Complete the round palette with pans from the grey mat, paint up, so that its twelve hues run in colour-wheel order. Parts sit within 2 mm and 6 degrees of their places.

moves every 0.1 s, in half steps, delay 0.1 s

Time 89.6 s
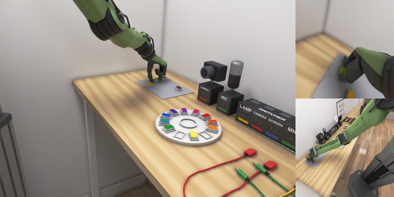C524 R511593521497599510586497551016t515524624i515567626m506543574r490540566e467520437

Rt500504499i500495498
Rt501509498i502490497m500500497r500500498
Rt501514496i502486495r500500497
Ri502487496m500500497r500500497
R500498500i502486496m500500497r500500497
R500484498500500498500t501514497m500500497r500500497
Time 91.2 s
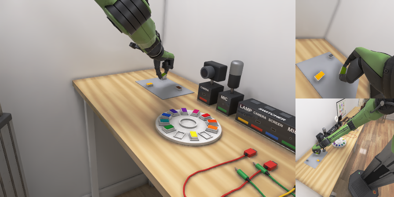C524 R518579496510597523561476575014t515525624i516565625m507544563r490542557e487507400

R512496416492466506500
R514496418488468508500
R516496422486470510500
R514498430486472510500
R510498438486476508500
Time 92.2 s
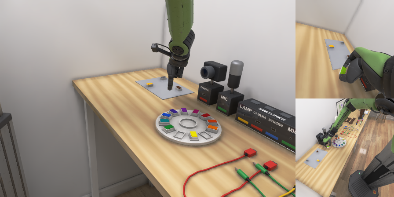C524 R522578462491599507520495598014t515525624i516565625m507544563r490543556e504475393

R500498500
B500500499
R500500500500500500500 B500500490
B500500474
R500500498 B500500456
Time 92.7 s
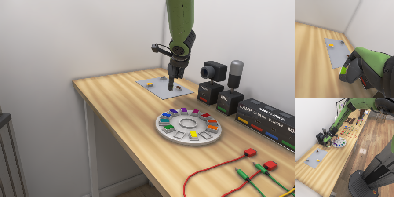C524 R523578459491599507522495597014t515525624i516565625m507544563r490543556e504475392

B500500444
R502500496 B500500438
Rt502514497i501487497m500501500 B500500439
B500500445
B500500456
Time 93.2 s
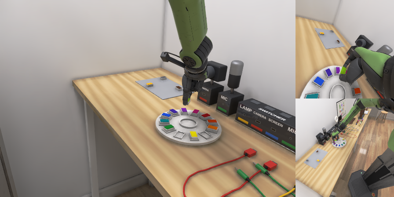C524 R534578427493599509543495590014t515526624i515565626m507545563r490543556e501475367

B500500472
R498500502
R498498504
hold
hold
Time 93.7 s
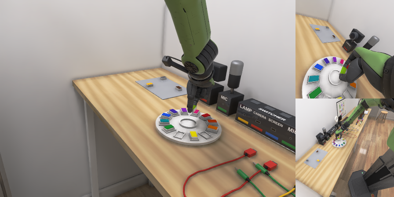C524 R535578416494599510549495587014t516526624i515566626m507545563r490543556e498475356

hold
hold
R494500488500498504500
R487504476498496508500
R477510459496492510500
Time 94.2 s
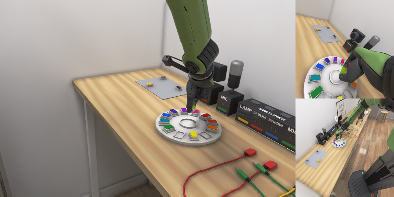C524 R535578416492599509548496587014t516526624i515566626m507545563r490543556e498475357

R467516445496490512500
R463520439496492510500
R463524441496496506500
R473526459498502500500
R484526480500506494500
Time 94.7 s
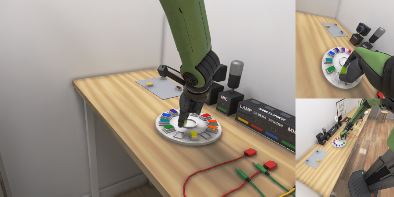C524 R526584400483598505543503590014t516526624i515566626m507545563r490543556e495475353

R492516494
Rt500513497i502485496
hold
hold
hold
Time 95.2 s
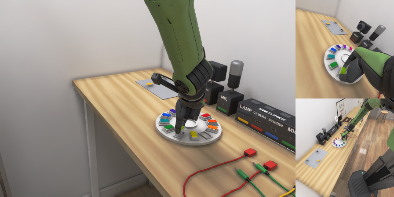C524 R524587399486599505545502589015t515526624i515565626m507545563r490543556e492478350

R500508500500502496500
R500516502502502492500
R498516502502500492500
R498512500502500494500
R500508500
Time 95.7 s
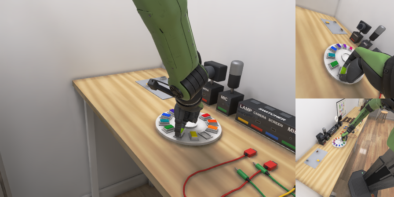C524 R524590399491599507546498589015t515526624i515565626m507545563r490543556e489482349

R500506500502500498500
hold
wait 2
Rt500507498i501493498
Rt501500500i500499500
Rt500499500i500501500
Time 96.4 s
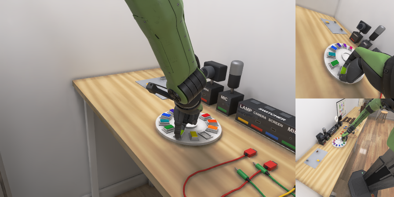C524 R525591399492599508546497589015t515525624i515565626m507545563r490543556e488484348

Rt500497500i500503500
Rt500496500i500504500
Rt500494500i500507500m500500502r500499502
Rt500498500m500499506r500498506
Ri500503499r500498508
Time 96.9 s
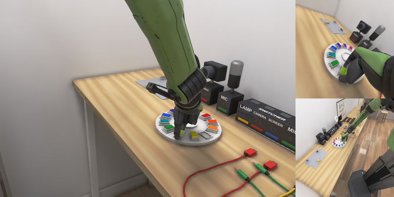C524 R525591399492599508546497589021t515521624i515570626m507545563r490543556e488484348

Rm500500506r500498506
Ri500499500m500499505r500499504
Rm500499505
Rr500500502
hold
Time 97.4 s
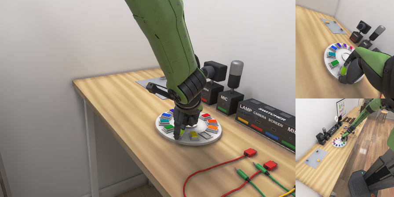C524 R525591399492599508546497589024t515520624i515574625m507544572r490540565e488484348

hold
R502486504498498504500t500496500i500504500
R506472510498496508500
R509468534500498508500
R513468560500506504500
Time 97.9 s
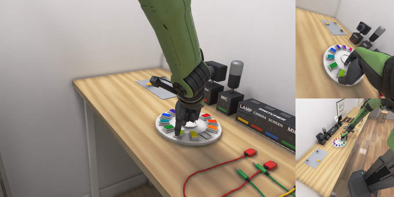C524 R525588400489599507544499590027t515517624i515576626m507543574r490540566e491480349

R512472584502516498500
R510476594506524494500
R502480592506530490500
R496484586506532488500
R490488580508534488500
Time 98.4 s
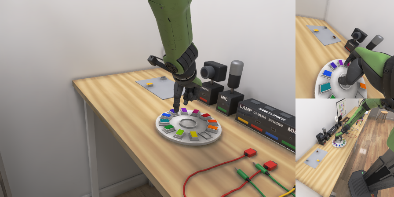C524 R528581422493599511559495581029t515516624i515577626m507543574r490540566e495479354

R486492578506534488500
R482494584504534488500
R484496590500534490500
R486498588496532496500
R490500582494528502500
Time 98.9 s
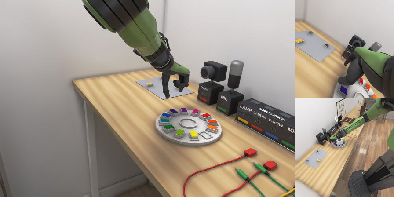C524 R524578445508598516580485557029t515516624i515577626m507543574r490540566e483501359

R495500560496520504500
R497500536496514504500
R500498516
hold
R500500498
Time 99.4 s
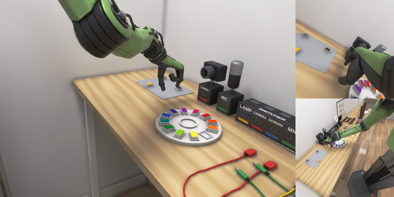C524 R522578459508599510590489543029t515516624i515577626m507543574r490540566e475517373

hold
hold
hold
B500500505
B500500519
R498500502 B500500537
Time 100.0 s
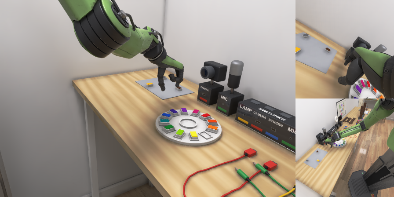C524 R521578460507599511589489544029t515516624i515577626m507543574r490540566e475517373

B500500551
R498500506 B500500555
R498498504500500500500 B500500549
B500500536
R500500496 B500500517
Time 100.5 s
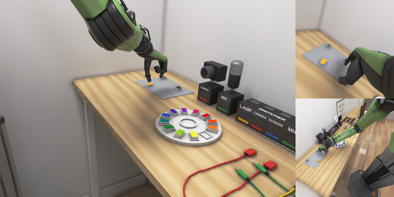C524 R507578485505599512579489560029t515516624i515577626m507543574r490540566e477517390

R502500494
hold
hold
hold
hold
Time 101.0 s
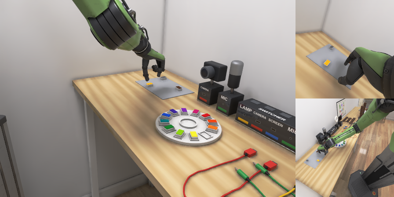C524 R506578486505599512579489561029t515516624i515577626m507543574r490540566e478517393

R498500514500502500500
R497502530498504502500
R497510550498508506500
R496520562498510508500
R492530566498508510500
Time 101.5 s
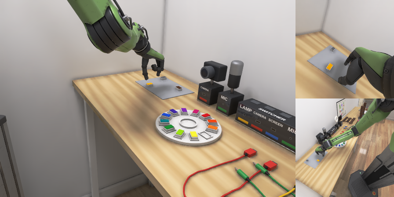C524 R505580494503599511581492557029t515516624i515577626m507543574r490540566e474520399

R491534558498506510500
R493536538498504508500
R496532516500502506500
R498518504
R500506500
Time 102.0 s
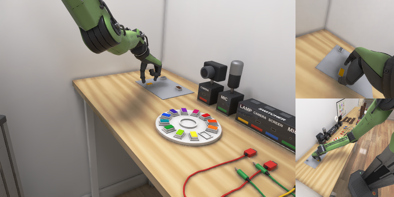C524 R503589505495599509584499554029t515516624i515577626m507543574r490540566e467525416

hold
hold
R500506498t500502500i500498500
R500512498500500502500t501507499i501493499m500500499r500500499
R500514500t500501500i500498500m499500500r500501500
R500512502t500500501
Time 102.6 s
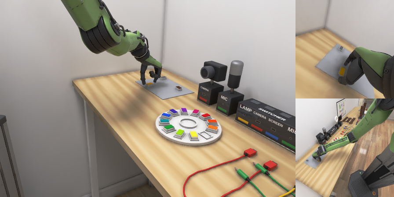C524 R503590505495599509584499554027t515517624i515576626m507543574r490540566e466526417

R500510500t500498500r500500501
hold
R500502500
hold
hold
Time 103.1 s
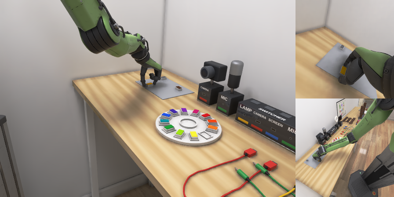C524 R503593505494599509584500554025t515518624i515575626m506543574r490540567e466526417

hold
Rt500505501i500494500
hold
Rt500505500i500493499
Rt500505500i500493500
Rt500505500
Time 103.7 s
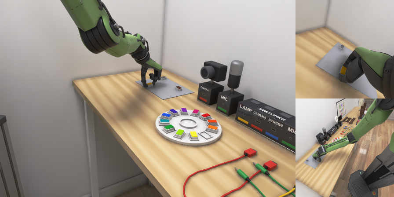C524 R503593505494599509584500554017t515524625i515568625m506543574r490540567e465526418

Rt500501500i500498500
Rt500505498i501495498r500500499
R500500500t500510497i501490497m500500497r500500497
Rt501514496i502487496
Rm501500497r500500497
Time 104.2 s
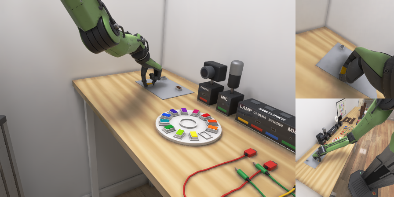C524 R503593505494599509584500554014t515525624i516566625m506543573r490540565e466526418

Ri501487496m501500497r500500497
Rt501513497i501487496m500500497r500500497
Rm500500497r500500497
hold
Rm500500497r500501497
R500490498
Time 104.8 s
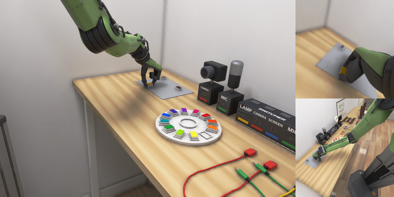C524 R503593505494599509584500554014t515526624i515566625m507544568r490540560e466526418

R502476498500502498500m500500497r500501498
R506464488498510500500
R513460474498520502500m500501498r500501499
R519464462498528502500
R521472457498532504500
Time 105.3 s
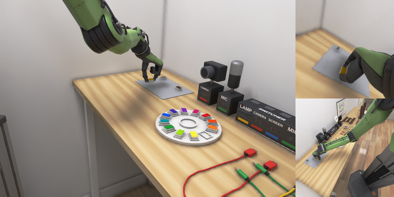C524 R505586502495600509588500547014t515526624i515566625m507544564r490542557e468524414

R521480453498536504500m500501499r500501499
R519484450498536502500
R519486448498536502500
R515488450498538502500
R513490450498538500500
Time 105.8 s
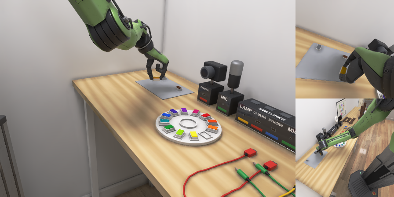C524 R511580489496599509599503516015t515526624i515566625m507545562r490543556e474521407

R509492448498536500500
R509494448498536498500
R509494450498536498500
R507498454496534498500
R509498460496532496500
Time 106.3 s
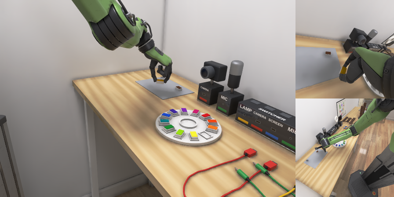C524 R514578475500600509598502480015t515526624i515566625m507545562r490543556e477519402

R509498466498528496500
R507500474498520498500
R502500484498512498500
hold
hold
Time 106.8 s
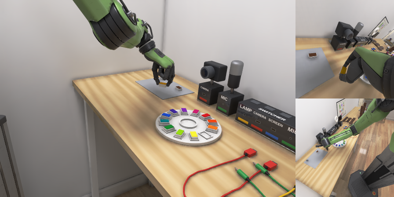C524 R516578467504600507591499459015t515526624i515566625m507545562r490543556e477519401

R500500500
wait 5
R500502502 B500500496
B500500485
B500500469
R500500498 B500500454
